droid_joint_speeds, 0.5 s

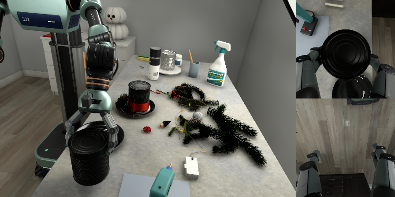R joints 25 0 83 0 -107 -90, 544 -237 -7, 0 0 -100, 0 100 0, 126, tips 0 -75 146, 12 74 147, -12 74 147. L joints 52 27 50 26 -75 72, 728 490 133, 50 0 -87, 0 -100 0, 94, tips 0 57 146, 12 -54 147, -12 -55 147. Torso joints 692. Camera 1108 673 505, -87 -9 -48, -13 99 7

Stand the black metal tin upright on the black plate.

[0.00, 0.00, 0.00, 0.00, 0.00, 0.00, 0.00, 0.000, 0.000, 0.000, 0.000, 0.000, 0.000, 0.000, 0.000, 0.000, -0.01, 0.01, 0.05, 0.01, -0.04, 0.02, 0.37, 0.000, 0.000, 0.000, 0.000, 0.000, 0.000, 0.000, 0.000, 0.000, 0.000]
